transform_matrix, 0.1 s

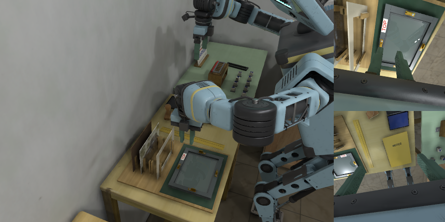R 502 2 1097, 0 0 -100, 0 -100 0, 110. L 439 348 891, -4 0 -100, -100 -1 4, 26. Base. Camera 228 1082 1588, 30 -75 -59, -93 -37 0
right matrix: 1.000 0.001 0.001 0.502 0.001 -1.000 0.000 0.002 0.001 0.000 -1.000 1.097; gripper: 0.110
left matrix: 0.005 -0.999 -0.036 0.439 -1.000 -0.005 0.001 0.348 -0.002 0.036 -0.999 0.891; gripper: 0.026
base: 0.000 0.000 0.000

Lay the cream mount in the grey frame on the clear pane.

left matrix: 0.006 -1.000 0.001 0.469 -1.000 -0.006 -0.001 0.348 0.001 -0.001 -1.000 0.921
